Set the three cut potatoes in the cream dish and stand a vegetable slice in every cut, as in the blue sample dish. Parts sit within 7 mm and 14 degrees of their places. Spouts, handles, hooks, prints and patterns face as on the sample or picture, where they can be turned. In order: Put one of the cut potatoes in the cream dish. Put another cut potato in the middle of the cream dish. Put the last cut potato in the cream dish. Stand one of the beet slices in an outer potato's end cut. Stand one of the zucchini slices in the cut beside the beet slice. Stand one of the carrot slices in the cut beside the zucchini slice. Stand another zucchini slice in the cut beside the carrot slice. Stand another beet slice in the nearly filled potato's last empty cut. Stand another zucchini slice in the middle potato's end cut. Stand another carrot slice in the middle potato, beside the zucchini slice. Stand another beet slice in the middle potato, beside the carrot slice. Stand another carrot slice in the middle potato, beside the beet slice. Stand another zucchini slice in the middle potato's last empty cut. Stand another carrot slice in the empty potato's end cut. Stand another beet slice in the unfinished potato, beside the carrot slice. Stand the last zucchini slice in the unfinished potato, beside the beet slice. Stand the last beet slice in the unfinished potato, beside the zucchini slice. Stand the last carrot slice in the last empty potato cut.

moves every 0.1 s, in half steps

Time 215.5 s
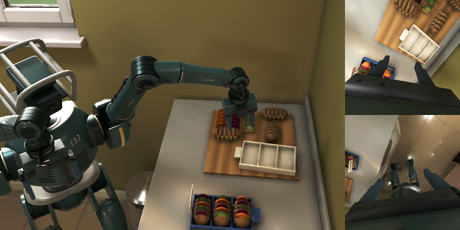C538 R413691425501600500414501450110e340653427 L550727518509599507599490511069e474654502

L555550571502514496500e559522546
L555550574503514497500e559526549
L557550576504514496500e558532553
L557552573503514494500
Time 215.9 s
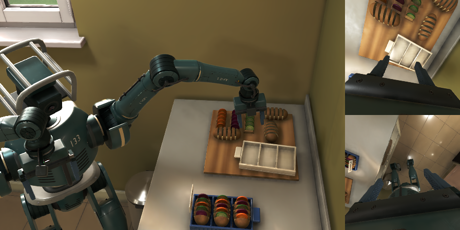C538 R413691425501600500414501450110e340653427 L565740537513599508599487499069e487660513

L557552573502514496500
L555550574502512496500
L555552574503512494500
L557552573503512494500
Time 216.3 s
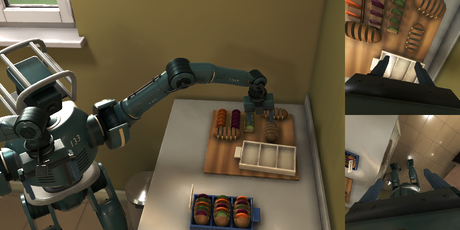C538 R413691425501600500414501450110e340653427 L578751553517598507598484489069e499671525

L554552567502510496500e543568561
L549550558500506497500e536570556
L534542539e527558538
L519532520501502499500
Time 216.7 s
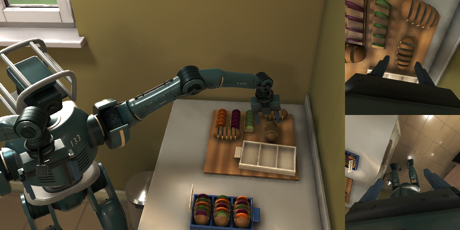C538 R414691425501600500414501450110e340653427 L587762564519598507597483485069e508686537

L508516506
L501504501
hold
hold
